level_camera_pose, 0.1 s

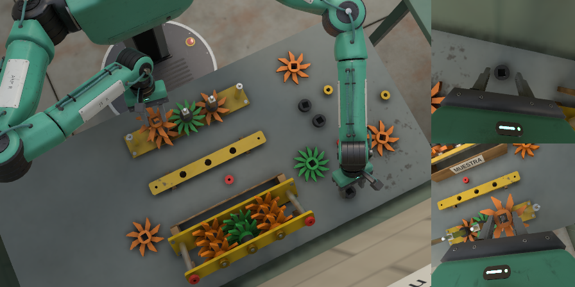R -161 1182 269, 14 87 -48, -96 1 -27, 40. L 446 1309 74, 25 86 -44, -88 2 -47, 57. Base. Camera 1367, 1 99 17, 100 -1 0
R460795317514587452404501473040 L611827269525586456412502453057 B500500500

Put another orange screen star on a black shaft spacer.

R460798318514587452404501473030 L612832268
